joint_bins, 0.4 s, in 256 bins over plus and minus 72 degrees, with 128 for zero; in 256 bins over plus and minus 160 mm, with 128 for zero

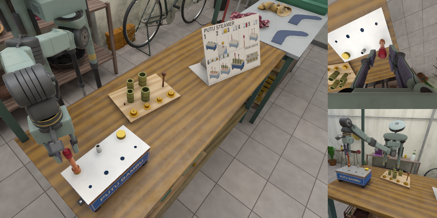R joints 60 110 -81 46 -82 110 10, 748 -374 247, 0 0 -100, -36 -93 0, 35. Torso joints 619. Base. Camera 1125 -448 781, -39 54 -75, 76 65 7

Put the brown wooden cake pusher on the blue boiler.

126 132 129 124 129 131 127 92 128 128 128 128
